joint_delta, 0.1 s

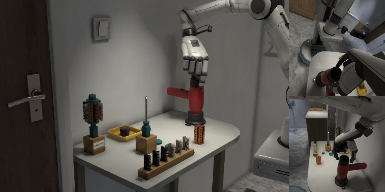R joints 21 28 75 -36 130 157, 545 -161 205, 9 -10 -99, -70 70 -13, 42, tips 22 23 177, 23 110 178, 9 62 95, -15 59 83, -31 58 75. Torso joints 402. Camera -81 1274 546, 52 -82 -26, -85 -53 0

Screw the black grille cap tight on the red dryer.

R496501498488507479499t499500500i499500499m500500509r500498507l501499503
